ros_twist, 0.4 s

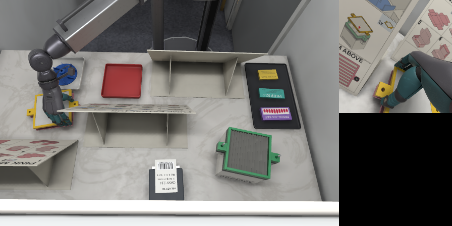R 659 -531 55, -3 13 -99, 100 -3 -4, 84, tips 15 -5 123, 22 92 122, 4 95 123, -12 98 120, -28 89 104. Base. Camera 1035 -166 902, -40 4 -92, 3 100 3

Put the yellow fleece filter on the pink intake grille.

twist: {linear: {x: 0.001, y: 0.002, z: -0.044}, angular: {x: 0.00, y: 0.00, z: -0.02}}
gripper: {position: 0.070}
thumb: {thumb_x: 0.000, thumb_y: 0.000, thumb_z: 0.000}
index: {index_x: 0.000, index_y: 0.000, index_z: 0.000}
middle: {middle_x: 0.000, middle_y: 0.000, middle_z: 0.000}
ring: {ring_x: 0.000, ring_y: 0.000, ring_z: 0.000}
little: {little_x: 0.000, little_y: 0.000, little_z: 0.000}
cmd_vel: {linear: {x: 0.000, y: 0.000}, angular: {z: 0.000}}
